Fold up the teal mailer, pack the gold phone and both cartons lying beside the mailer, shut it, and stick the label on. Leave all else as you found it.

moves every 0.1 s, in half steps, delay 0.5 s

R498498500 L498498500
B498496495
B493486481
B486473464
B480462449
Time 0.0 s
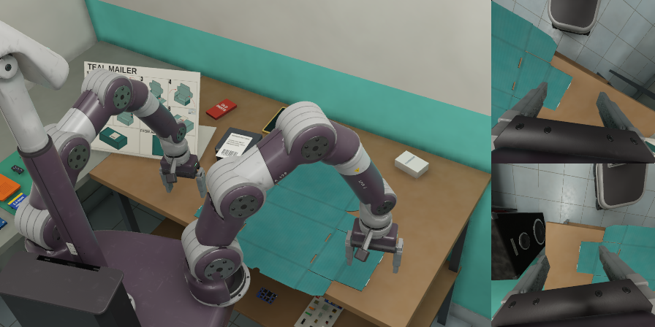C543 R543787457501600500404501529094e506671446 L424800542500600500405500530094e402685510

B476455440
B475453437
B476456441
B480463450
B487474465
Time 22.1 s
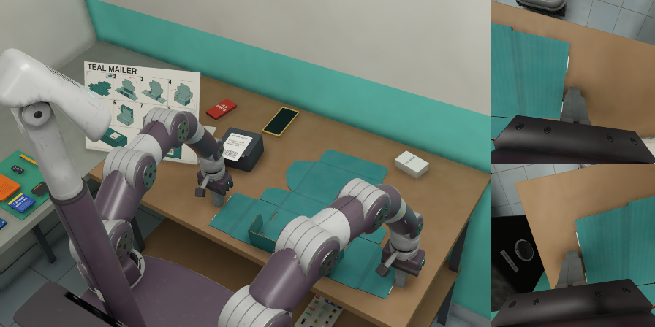C543 R564828472503600498418503556000e531717441 L444828553497600503418496557000e429716512

R489472502 L506472491
R485466503 L511466488
R482462506 L515462487
R479460512 L520462484
R474462515 L525462481
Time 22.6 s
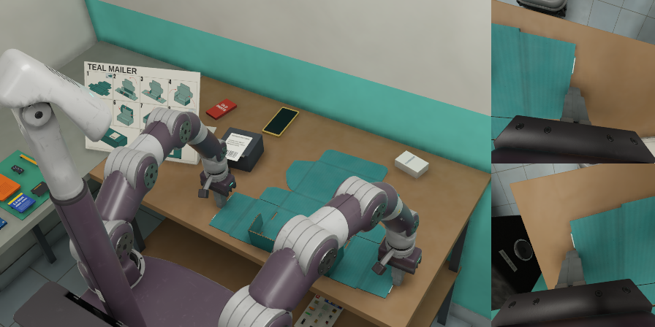C543 R563828473503600498417504556000e530716441 L445827552497600503417496556000e430715511

R468464518 L529464478
R470472516 L529472478
R496498501 L503498495
R524524483 L475524513
R536530475 L461532522
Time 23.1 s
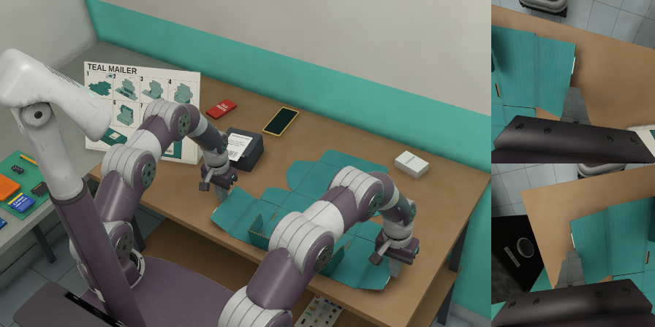C543 R560817474504600498417504556000e526707442 L448817550497600503417495556000e432706508

R536522483 L468522524
R539498520505500497500 L503496535505500497500
R538480563510498492500 L539476547509498494500
R533478587512498490500 L561476552512498492500
R525484593512498492500 L569486549512498492500
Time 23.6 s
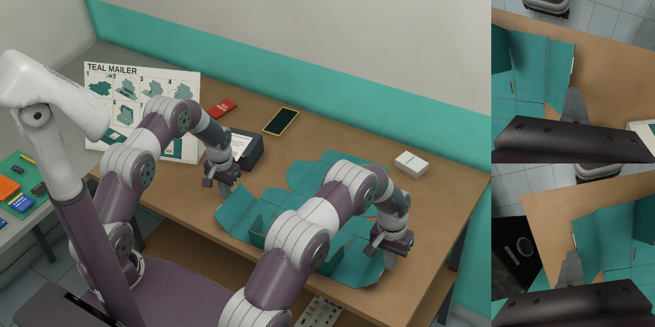C543 R559815475503600498417504556000e526706442 L449815549497600503418496556000e432705507

R517494595512498492500 L575498542512498490500
R505506593514498493500 L575510532514498491500
R484530576514498491500 L567530510514500493500
R468548557512496490500 L555546491512500492500
R471546531509498494500 L532544486508498493500
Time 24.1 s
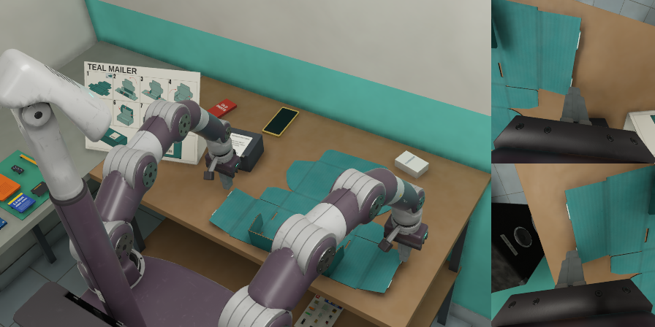C543 R569815485507600504417503556000e529713443 L454815560501600508417496555000e432710510

R485534511 L512534490
R493526503 L505526495
R493522503 L504524493
R485514505 L513514488
R478504510 L520504484
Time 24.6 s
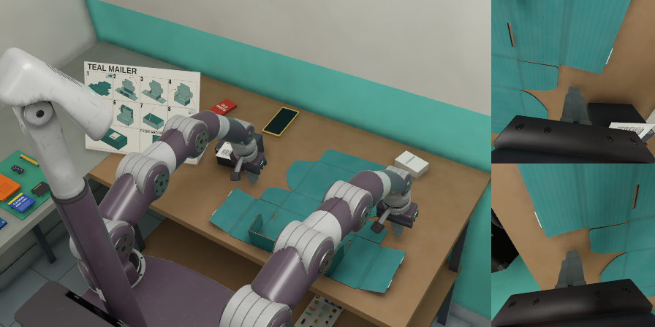C543 R568821507513598514416504554000e524729450 L472821567507598518416496554000e440722508

R482504508 L515504487
R489502504 L508502493
R491496502 L507498495
R491490504 L508490493
R489480504 L508480493
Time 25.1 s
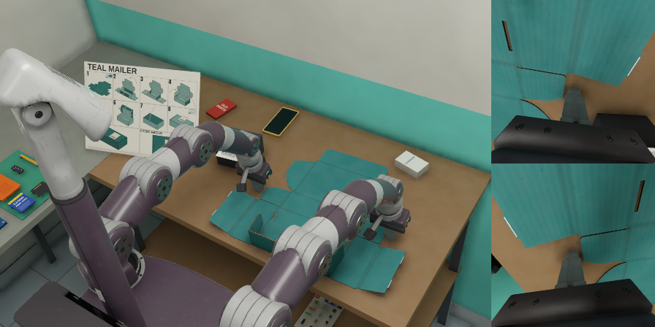C543 R565827510514598516416503554000e522735451 L475827565508598520415497553000e442728507

R487472503 L510472492
R483466505 L513466488
R482466506 L515466487
R480466508 L517466485
R477468512 L520468484
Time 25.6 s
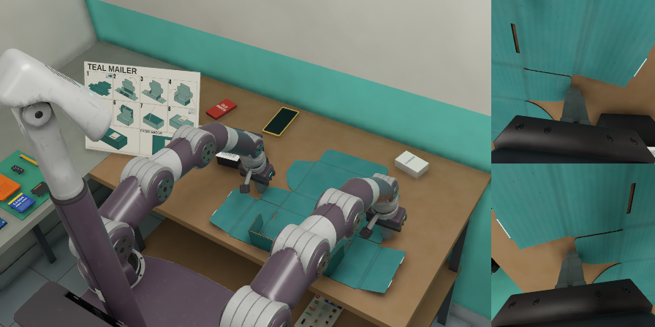C543 R564827511515598515416504554000e521734452 L477827564507598520416495553000e443727506

R475472513 L522472482
R478478510 L519480486
R501502494 L494502501
R527526479 L470526516
R534546476 L465546521
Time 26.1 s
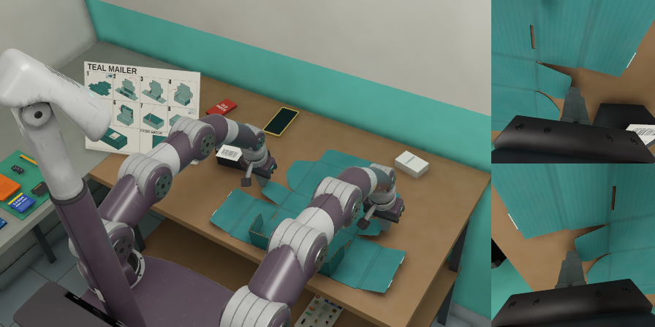C543 R561818512515598516416504554000e520726453 L479818562508598520416495553000e444720505

R526552481 L470552516
R513534486 L482534506
R504510493
L498498498
hold
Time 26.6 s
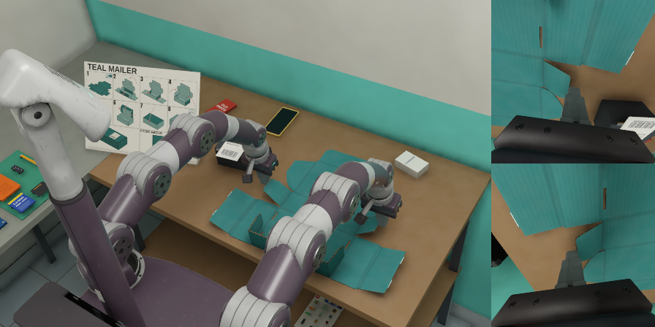C543 R562818511514598516416503554000e521727452 L478818563508598520416496553000e443721506

hold
L498498498
R496500501 L502502498
R491506504 L509506498
R489508504 L511506498
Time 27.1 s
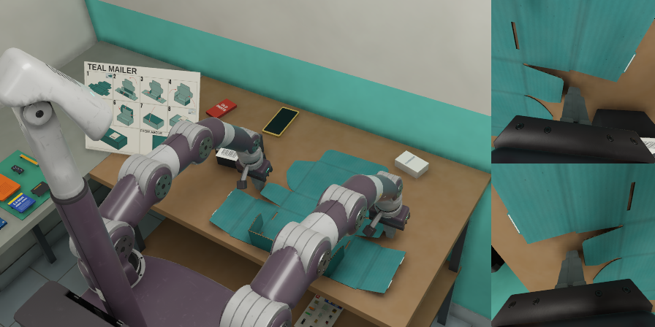C543 R565824510514598516416503554000e523731451 L475824565509598520415497553000e441725507

R489500504 L509498498
L506488493
R496494499 L506474491
L510468490
L517464489
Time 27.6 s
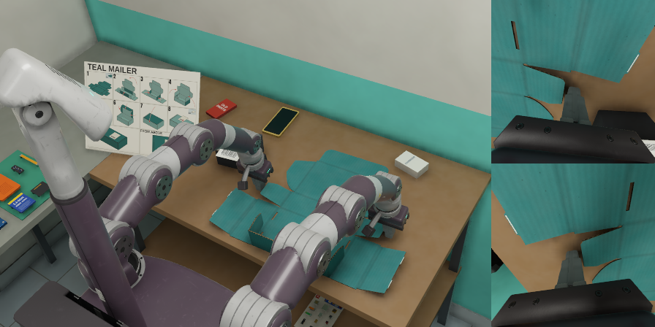C543 R564825510514598516416503554000e522733452 L476825565508598519416497553000e442726507

L520466484
L525470481
L527476479
L532484476
L536494475
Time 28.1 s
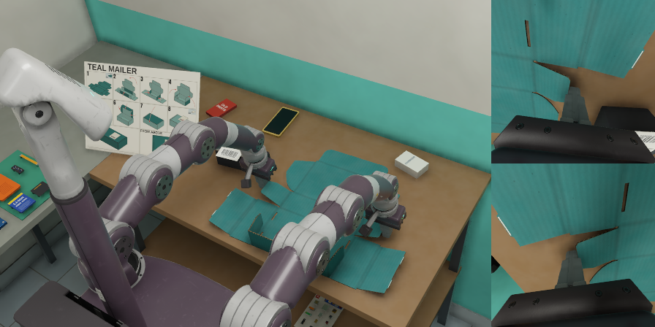C543 R563825511514598516416503554000e521733452 L479821564509598520415497553000e443723506

L536500473
L536504473
R498498498 L536506475
L534512476
L532520476
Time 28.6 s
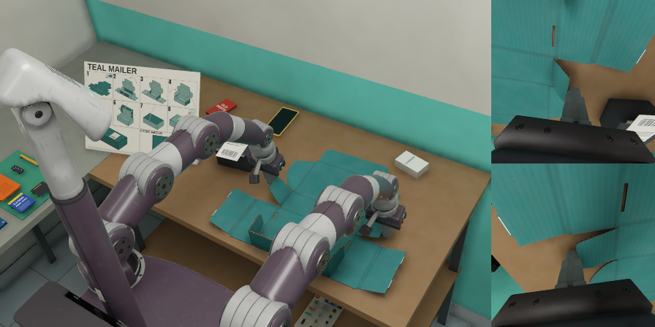C543 R563825511514598516416503554000e521733452 L486814559508598520416496553000e447717503

L525530479
L520536484
R496490499 L512536490
R491476502 L506530493
R487466505 L501520496
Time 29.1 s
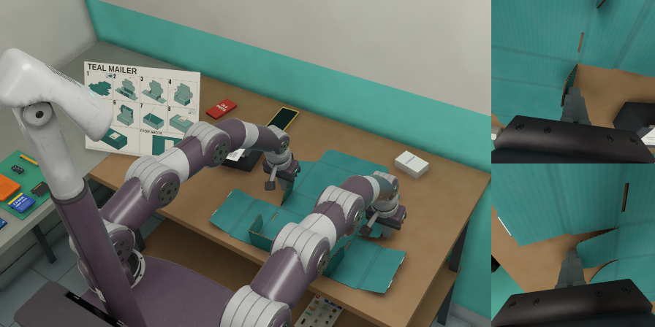C543 R563825511514598516416503554000e521733452 L497816552508598520415496553000e454722498

R480464506 L498508498
R475466511
R472470515
R470478518
R467486522
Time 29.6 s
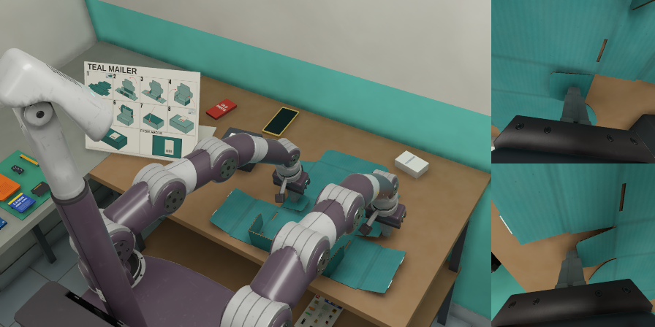C543 R562823511514598516416503554000e521730452 L502825549508598520415496553000e456731496

R462494525
R460500524
R460504524
R463506523
R465512521
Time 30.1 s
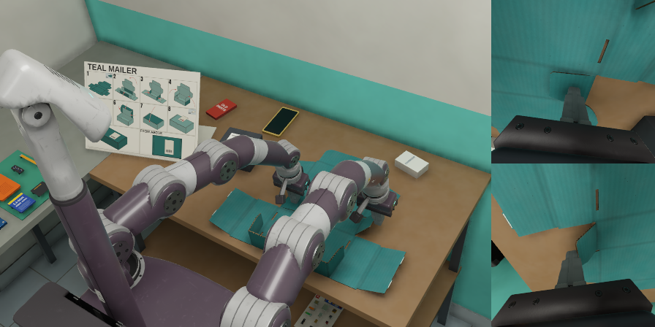C543 R556815515514598516416503554000e518723454 L502825549508598520415497553000e456732496

R467522520
R472530517
R477534514
R484536509
R491532504
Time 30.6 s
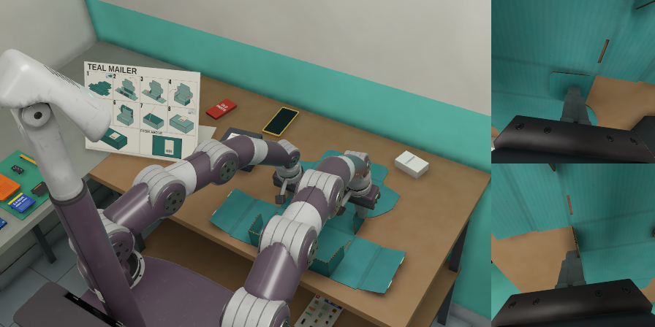C543 R546815522514598516416503554000e512725458 L502825549509598520416497553000e456732496

R496522501
hold
L494488501
L489454504
L483424511
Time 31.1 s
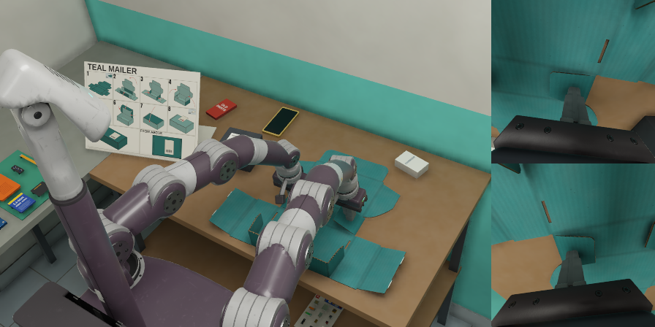C543 R539824526514598516416503554000e507737460 L502825549509598520416497553000e456732496

L477414514
L473430494
L470458457500500500500
R503486495 L470478428500502498527
R508454489 L470486418
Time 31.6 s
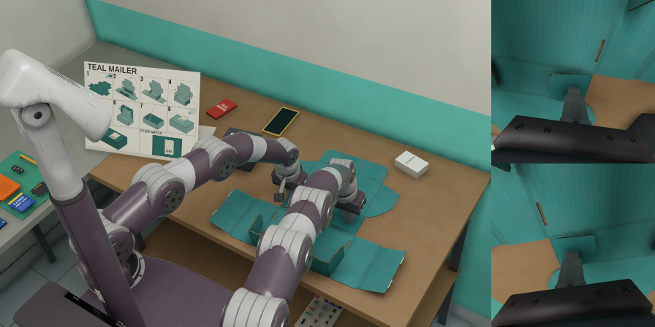C543 R539825527514598516416503554000e507738460 L501821550509598520416497553000e455727497

R515422487 L469498422498500500540
R520412482 L470518430498500498533
R530424492505500497500 L472544449498500498540
R538446514514500493500 L480566469498500498534
R546470532522500490500 L487560485
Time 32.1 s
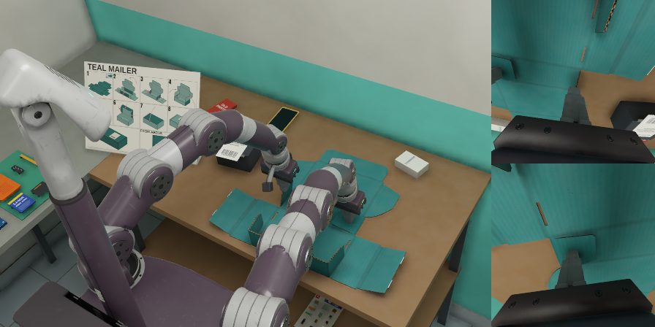C543 R539825526514598516416503554000e508737460 L494807543510597520416497554002e452705494

R548488543525500489500 L495528495
R538496534520500492500
R518496514511500494500
hold
hold
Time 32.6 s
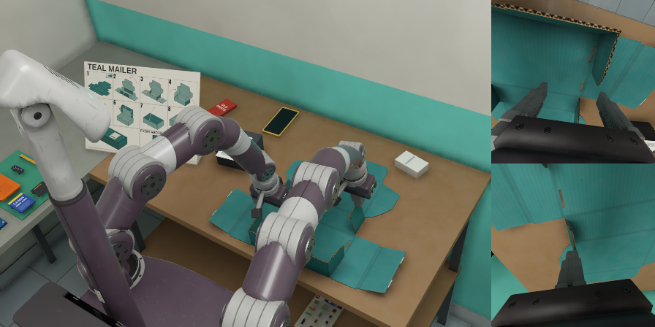C543 R546806526516596521416502554000e511718458 L487816528512597520416500554094e452702489

hold
hold
R496524497 L499524496
R493546494 L497546495
R493548494 L497546495
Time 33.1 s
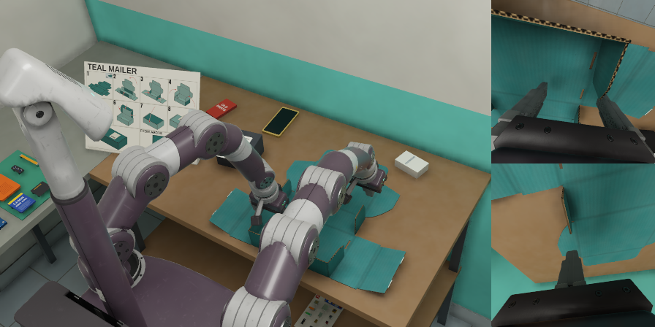C543 R554805532522591534416500554000e513721457 L487820527512597520416500554094e452705490

R493534492 L498532498
R491514486 L496520497
R488500479
R486488481498500502500
R484482480495500505500 L496520497
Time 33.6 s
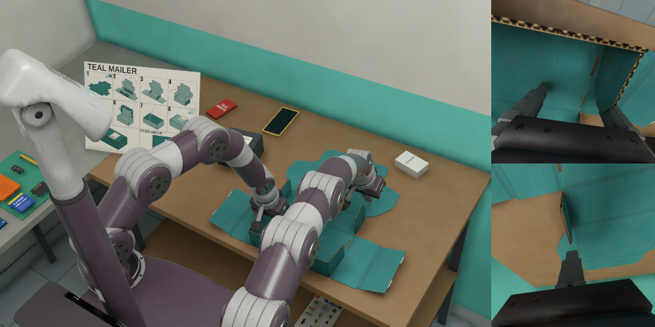C543 R553813532522591534416500554000e513727457 L486827527512597519416500554094e453711491

R481478474493500505500
R476476466493500505500
R471478461493500505500
R470484459491500506500
R467492454489500506500
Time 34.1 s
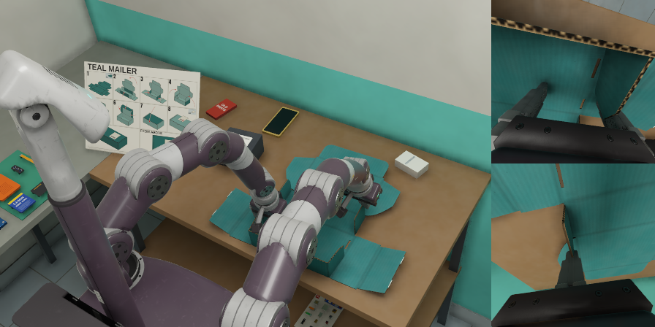C543 R550812528521592534416500554000e512721456 L486827527513597520416500554094e453711491

R466506450489500506500
R466514450488500508500
R466522450488500508500
R467532454491500506500
R471536461491500506500
